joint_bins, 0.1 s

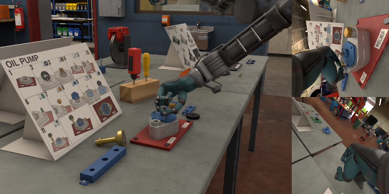R joints -1 72 28 126 72 -89 25, 441 -417 388, 1 -1 -100, 100 2 1, 13, tips 17 27 107, 17 67 108, 6 43 74, -10 41 66. L joints 79 101 -127 118 -29 -33 56, 397 545 86, 38 64 -67, -86 52 0, 0, tips 18 -35 107, 19 -56 109, 6 -43 68, -10 -41 61. Torso joints 429. Base. Camera 397 1468 417, 6 -96 -29, -100 -6 1

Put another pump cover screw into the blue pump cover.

128 128 128 128 128 128 128 33 128 128 128 128 128 128 128 128 128 128 128 128 126 127 129 127 126 127 131 0 128 128 128 128 128 128 128 128 128 128 128 128 128 128 128 128
